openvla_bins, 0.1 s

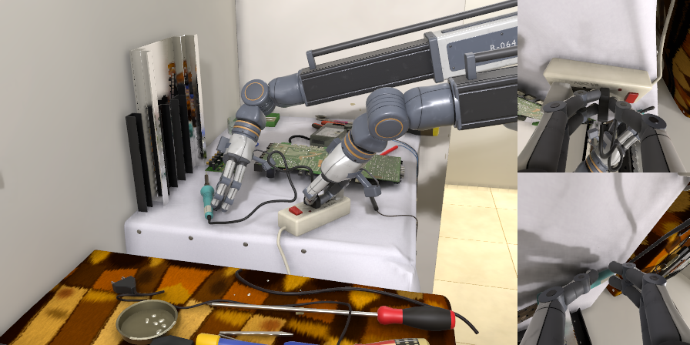R -82 62 1072, -34 92 -21, 28 -12 -95, 14, tips 0 -16 145, 12 15 146, -12 14 146. L 110 47 1003, -39 57 72, -72 30 -63, 7, tips 0 12 144, 12 -12 145, -12 -12 146. Camera 489, -3 -92 -38

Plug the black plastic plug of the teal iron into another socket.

128 128 128 128 128 128 28 128 128 128 128 128 128 128 128 128 128 128 128 128 128 128 0 128 128 128 128 128 128 128 128 128
